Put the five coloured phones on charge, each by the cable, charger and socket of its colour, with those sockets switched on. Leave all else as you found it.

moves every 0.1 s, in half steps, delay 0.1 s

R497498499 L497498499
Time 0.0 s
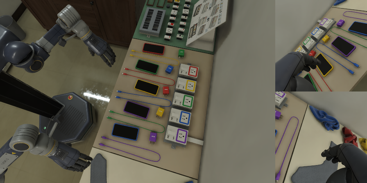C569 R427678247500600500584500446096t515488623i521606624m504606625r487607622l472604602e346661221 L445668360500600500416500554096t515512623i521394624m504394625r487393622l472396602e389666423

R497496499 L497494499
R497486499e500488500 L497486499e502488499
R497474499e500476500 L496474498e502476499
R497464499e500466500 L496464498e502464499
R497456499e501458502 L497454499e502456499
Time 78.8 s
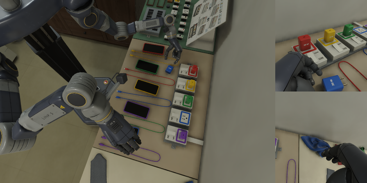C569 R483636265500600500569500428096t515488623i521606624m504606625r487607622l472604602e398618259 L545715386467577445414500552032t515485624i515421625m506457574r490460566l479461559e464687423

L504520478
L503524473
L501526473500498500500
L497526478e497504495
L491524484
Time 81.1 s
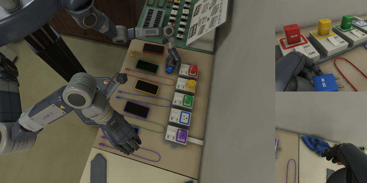C569 R483636265500600500569500428096t515488623i521606624m504606625r487607622l472604602e398618259 L544726376467577445414500551016t514474623i516428625m506457571r490460563l479461557e462690419

Lt507461482i507547478m500500497r500500497l501499498
Lt506466485i507546480m500500497r500500497l501499498
Lt505469487i507543483m500500497l500500498
Lt503472489i506540485m501500497r500499497l500500498
Lt502474491i506536488m501500497l500500498
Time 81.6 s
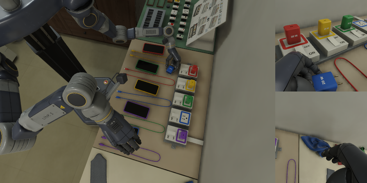C569 R483636265500600500569500428096t515488623i521606624m504606625r487607622l472604602e398618259 L544726376467577445414500551016t517473623i514427624m506457566r491460559l479460554e462690419

L498492501t501476492i505532490m500499498
L497484499t501478493i504526492m500499498r499499499l500499499
L494468502t500483495i503519495r499499499
L490454502t500485496i503517496m500499499l500499499
L485448503t500484496i503518496r500499499l500499499
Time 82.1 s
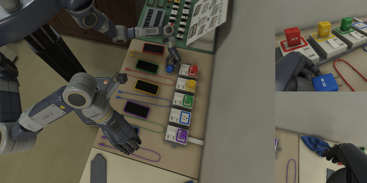C569 R483636265500600500569500428096t515488623i521606624m504606625r487607622l472604602e398618259 L544723377467577445414500551019t516477624i514430625m507456563r490458557l479459552e462690420

L483450504t501477494i504524493
L486460505t502470490i505530489
L490474502r500499500
L491486501t503470491
Lt503471491i503529490
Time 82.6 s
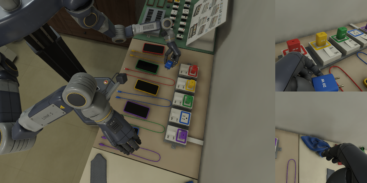C569 R483636265500600500569500428096t515488623i521606624m504606625r487607622l472604602e398618259 L541712377467577445414500551019t515477624i516431625m507455563r490458556l478458551e461690421

hold
Lt503473492i504526491
L499498498500502500500t503478495i504521494
L499492491503504498500t502482496i503518495
L499486481507508493500t502484496i503516496
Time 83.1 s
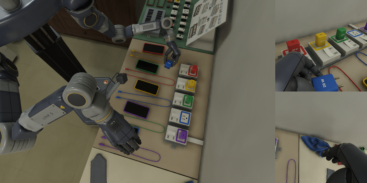C569 R483636265500600500569500428096t515488623i521606624m504606625r487607622l472604602e398618259 L541711377467577445414500551020t515477624i514430625m507455563r490457556l478458551e461690421

L502478464515518487500t501485497i502515497
L507468447522526482500i502514497e540478509
L508462431527530476500t502481496i503519495e552470505
L507462419531534471500i502518495
L507470415530538467500t501483496i502517495
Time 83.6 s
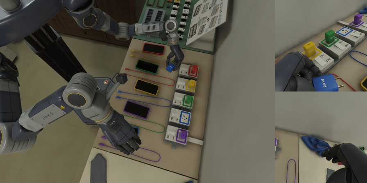C569 R483636265500600500569500428096t515488623i521606624m504606625r487607622l472604602e398619259 L543705366470589465426501567020t515478624i515430626m507455563r490457556l478458551e469686422

L507480412528538463500t501485497i501516496
L506488411525536463500t501486497i502514497
L505494409521536461500
L506498411518538459500t501487497i502513497
L505498412515538458500t501488497i502512497e533478467
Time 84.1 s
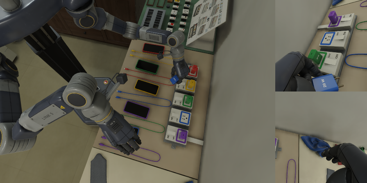C569 R483636265500600500569500428096t515488623i521606624m504606625r487607622l472604602e398618259 L546701343497600497455501589020t515478625i515430626m506455563r490457556l478458551e483678415

L504498414514536456500
L504498414511536456500t501487497i502513497
L504502414506538457500t501481495i502518495
L505504416503538454500t502474493i503524492
L506506418500538454500i504525492
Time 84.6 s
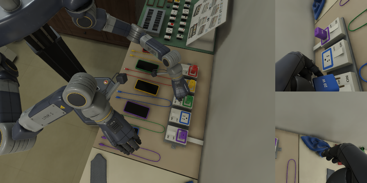C569 R483636265500600500569500428096t515488623i521606624m504606625r487607622l472604602e398618259 L550701318538593503490501600020t515478624i515430625m506455563r490457556l478458551e490674405

L506510421496536456500
L508514431495532462500t502476493i504524492
L512518443494526467500t502477494i503522493
L513518459494518477500t502478494
L512518475496512488500i503521494
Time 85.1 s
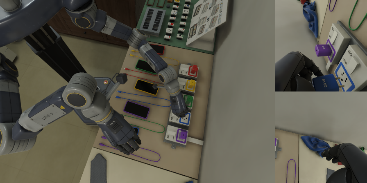C569 R483636265500600500569500428096t515488623i521606624m504606625r487607622l472604602e398618259 L554705296569570483524500597020t515477624i515431625m506455563r490457556l478458551e490674396

L509512489498506494500t502479495
L503506498
hold
L498500501i503520494
L498498501t501480495i502519495
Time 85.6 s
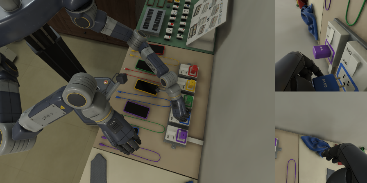C569 R483636265500600500569500428096t515488623i521606624m504606625r487607622l472604602e398618259 L557707293571567479528500596020t515478624i515431625m506455563r490457556l478458551e491674395

Lt502480495
hold
hold
Lt501482496i503518495
Lt501483496i503517496
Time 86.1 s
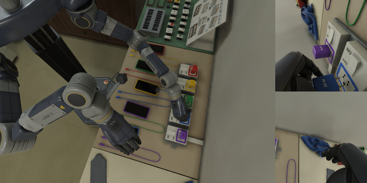C569 R483636265500600500569500428096t515488623i521606624m504606625r487607622l472604602e398618259 L557708293571567479528500596020t515478624i515430625m506455563r490457556l478458551e491674395

Lt501484496i503516496
L496498501i502516496
hold
L497498502t501481496i502519495
Lt501480495i502520494
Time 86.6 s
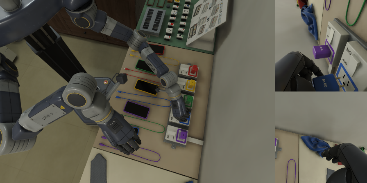C569 R483636265500600500569500428096t515488623i521606624m504606625r487607622l472604602e398618259 L557708293571567479528500596020t515478624i515430625m506455563r490457556l478458551e491674395

hold
Lt501481496i503519495
L496500501501500497500
L497502502499502496500t501482496i503518495
L497504502498502497500t501483496i503517496e501498504
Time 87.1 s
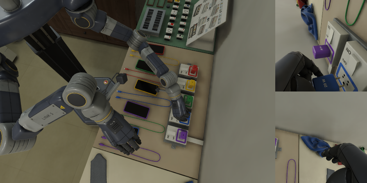C569 R483636265500600500569500428096t515488623i521606624m504606625r487607622l472604602e398618259 L557708293572567479528500596020t515478625i515430625m506455563r490457556l478458551e490674395

L498508501t501484496i502516496
L497510499499500498500t501485496i502515496
L497510499
L496510501t501480495i502520494m500500501l500500501
L497512502t503463486i506535485m500500502r500501501l500501501
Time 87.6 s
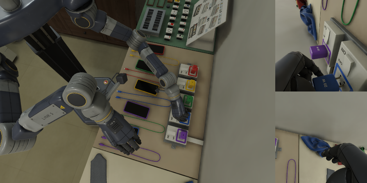C569 R483636265500600500569500428096t515488623i521606624m504606625r487607622l472604602e398618259 L557710293573565478529500596020t516478624i515430625m506455563r490457556l478458551e490675396

L498514504t507447472i510549470
L499514506t508446470i511551468m500500501
L498516508t508447471m500500499r500499499l501500500
L498516508t509452473i512556466
L500512507t510457475i513562463l500499499
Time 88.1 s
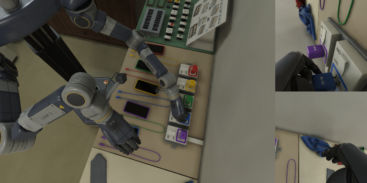C569 R483636265500600500569500428096t515488623i521606624m504606625r487607622l472604602e398618259 L557713294573564478529501596015t512468622i514423625m506455564r490458557l478459552e489676396

L499510506m500500499
L499510506
hold
L498510504
hold
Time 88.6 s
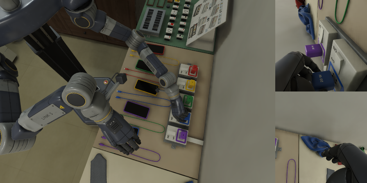C569 R483636265500600500569500428096t515488623i521606624m504606625r487607622l472604602e398618259 L557714295573564477529501596013t512465621i513420623m507455563r490457556l478458551e489676397

hold
L497508502t508469484i510553479
L497506499t503489496i503520497
L497504499t500501500i500499500
L497502499t500501500i500496500
L497500499t500501500i500495500
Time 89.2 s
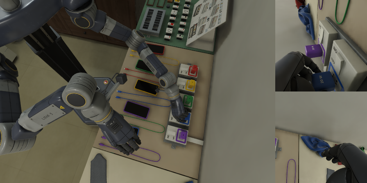C569 R483636265500600500569500428096t515488623i521606624m504606625r487607622l472604602e398618259 L557714295573565478529501596017t511469622i513419624m507455563r490457556l478458551e489676397

L495496496t501502500i500495500
L495494493t502517501i500494501m500501505r500502503l501502503
L495494493t504521501i501498501m500501506r500502506l500501503
L497494495t503518501i501502501m500500506r500501504l501502506
L498492497t502506501i502506501m500500506r500501503l500501503
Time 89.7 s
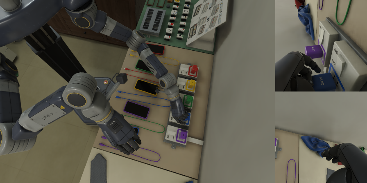C569 R483636265500600500569500428096t515488623i521606624m504606625r487607622l472604602e398618259 L557714294573565478529500596037t514486623i514413624m507456568r490459560l478459553e489676396

L506486501i501505501m500500505r500500502l500500502
L512482504501498497500m500501504l500500502
L520490501r500500502
L524502496t500499500m500500501r500500502
L517514496l500500501
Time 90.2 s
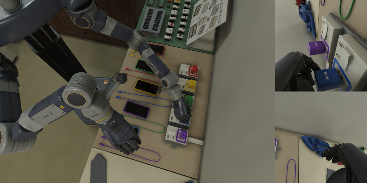C569 R483636265500600500569500428096t515488623i521606624m504606625r487607622l472604602e398618259 L562712293574564479528500596036t515488624i515418626m507457574r490459563l478460558e491673394

L503524498r500500502l501500501
L496530501
L493540505m500500503
L495546503m499499503r500501501l500501501
L497544502m499499504
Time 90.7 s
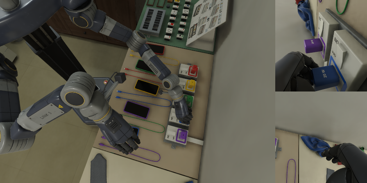C569 R483635265500600500569500428096t515488623i521606624m504606625r487607622l472604602e398618259 L563714293574563478528501596035t515488624i515418626m507457571r490459565l479460559e491674392

L495534503
L493522505
L486502505m499499505
L476484507m500499505
L451480514m500500505e488514532
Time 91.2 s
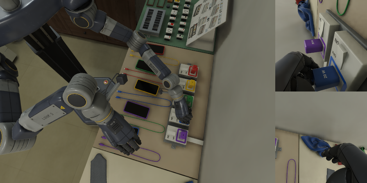C569 R484636265500600500569500428096t515488623i521606624m504606625r487607622l472604602e398619259 L561714293573565478528501596036t515488624i515418626m506456574r490460566l479461560e491674393

L432484525503500498500m500501501
L425496540511500495500m500501499
L435504547517500493500m500500497
L455514541517500496500
L473524531515500497500
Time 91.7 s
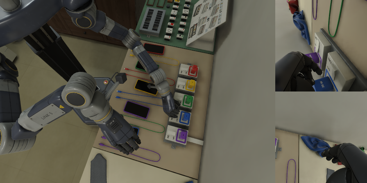C569 R483635265500600500569500428096t515488623i521606624m504606625r487607622l472604602e398618259 L545713303575564484528491596035t515488624i515418626m506456575r490460566l479461560e482682403

L485530517
L495532506
L497530502
L498528504
L499512503i503499500
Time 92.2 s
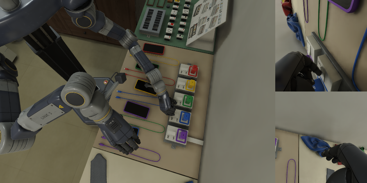C569 R483635265500600500569500428096t515488623i521606624m504606625r487607622l472604602e398618259 L543717306577562485528488595035t515488624i513419625m506456574r490460566l479461560e478685405

L501488502
L500460500
L497438499
L494442502
L496458501i499500500
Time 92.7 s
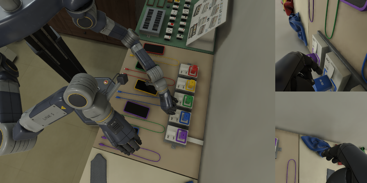C569 R484636265500600500569500428096t515488623i521606624m504606625r487607622l472604602e398618259 L543709306576564487528486595035t515488624i516418625m506456574r490460566l479461560e480683405

L500478500
hold
L497500499
hold
hold
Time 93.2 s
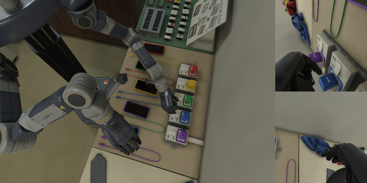C569 R484636265500600500569500428096t515488623i521606624m504606625r487607622l472604602e398618259 L543705306576564487528486595035t515488624i515418625m506456574r490460566l479461560e482681405

Lt500503501i500497501
L498498501t500510501i500489501
Lt500518500i500481500
Lt500520499i500480498
Lt500515498
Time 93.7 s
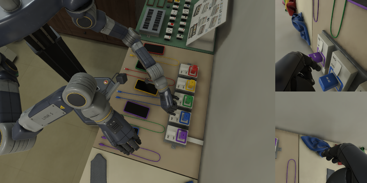C569 R483636265500600500569500428096t515488623i521606624m504606625r487607622l472604602e398618259 L543705306576564487528486595056t515500625i515403626m506456574r490460566l479461560e482681405

Lt500508498
hold
hold
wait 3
Ri499500500m500491500r500498500
Ri497500500m500470494r500475500l501490505
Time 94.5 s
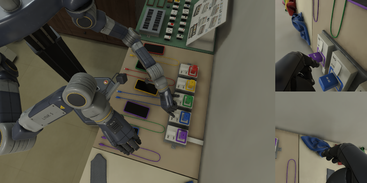C569 R483636265500600500569500428096t515488623i521606624m504606625r487607622l472604602e398618259 L543705306576564487528486595071t515512623i515396624m506456574r490460566l479461560e482681405

Ri495500500m501447474r501445484l504460505
Ri495500500m502448453r502440459l507438484
Rm502469456r503460446l506447457
Rm501490474r502486464l503474455
Rl500497472
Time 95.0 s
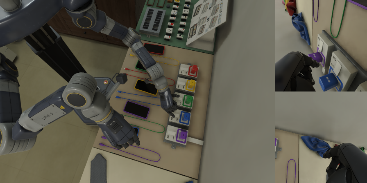C569 R483636265500600500569500428072t515488623i516605624m506545583r489541584l478542589e398618259 L543705306576564487528486595071t515512623i515396624m506456574r490460566l479461560e482681405

Rr500500498l500500493
Rm500500499r500501496l500501496
hold
Rr500500498l501500498
Rr500500499l501500499
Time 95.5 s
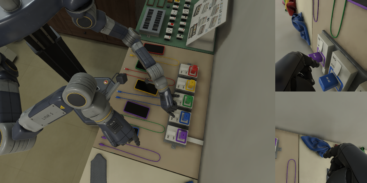C569 R483636265500600500569500428072t515488623i515605624m506544574r490540567l478539560e398618259 L543705306576564487528486595071t515512623i515396624m506456574r490460566l479461560e482681405

hold
R496498501t500503501i500492502 Lt500492502i500503501
R485500503502496499500t500511502i500483500 L487498499502502503500t500484501i500512501
R472502505503492498500t500511501i500484497 L474498498503506508500t500483498i500512501
R447506508504486495500t500512500i500488492 L452496497505512518500t500488495i500511497
R423512512505478494500t500509497i501488483 L432496496508518529500t500490488i500510489
